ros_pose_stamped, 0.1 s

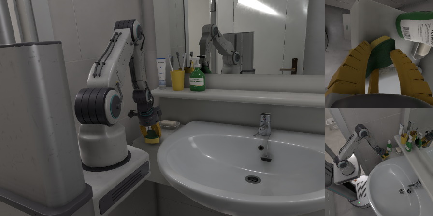R 516 123 866, 44 12 -89, 81 38 45, 47. Camera -438 -497 1308, 83 49 -27, 49 -87 -6
pose: {position: {x: 0.5158, y: 0.1225, z: 0.8659}, orientation: {x: 0.527, y: 0.817, z: 0.172, w: 0.156}}
gripper: {position: 0.0466}

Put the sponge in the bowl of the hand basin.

pose: {position: {x: 0.5265, y: 0.1235, z: 0.8586}, orientation: {x: 0.531, y: 0.815, z: 0.171, w: 0.157}}
gripper: {position: 0.0438}
